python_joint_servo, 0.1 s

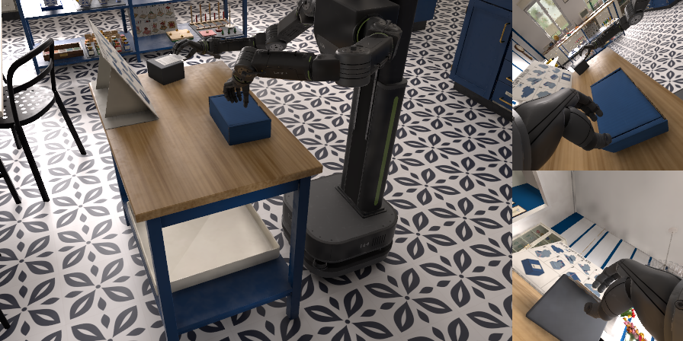R joints 9 45 12 55 -27 55 71, 550 -524 856, 85 30 -42, 40 14 91, 26, tips 13 20 105, 17 58 105, 4 58 105, -11 59 102, -23 61 92. L joints 98 44 -102 92 125 -58 -43, 513 108 937, -11 -2 -99, -14 99 0, 30, tips 12 -18 105, 18 -60 105, 3 -61 105, -11 -61 102, -23 -63 91. Torso joints 652. Base. Camera 1009 1379 1651, -32 -74 -59, -92 39 0
right.servo_j([0.165, 0.794, 0.210, 0.961, -0.478, 0.967, 1.236])
right.gripper.move(0.026)
right.move_thumb(0.013, 0.020, 0.105)
right.move_index(0.017, 0.058, 0.105)
right.move_middle(0.004, 0.058, 0.105)
right.move_ring(-0.011, 0.059, 0.102)
right.move_little(-0.023, 0.061, 0.092)
left.servo_j([1.717, 0.766, -1.777, 1.606, 2.181, -1.011, -0.745])
left.gripper.move(0.030)
left.move_thumb(0.012, -0.018, 0.105)
left.move_index(0.018, -0.060, 0.105)
left.move_middle(0.003, -0.061, 0.105)
left.move_ring(-0.011, -0.061, 0.102)
left.move_little(-0.023, -0.063, 0.091)
torso.move(0.652)
base.move(0.000, 0.000, 0.000)

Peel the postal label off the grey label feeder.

right.servo_j([0.164, 0.793, 0.210, 0.961, -0.479, 0.965, 1.235])
right.gripper.move(0.019)
right.move_thumb(0.013, 0.025, 0.105)
right.move_index(0.017, 0.054, 0.105)
right.move_middle(0.004, 0.054, 0.105)
right.move_ring(-0.011, 0.054, 0.102)
right.move_little(-0.023, 0.056, 0.092)
left.move_thumb(0.012, -0.017, 0.104)
left.move_middle(0.003, -0.060, 0.105)
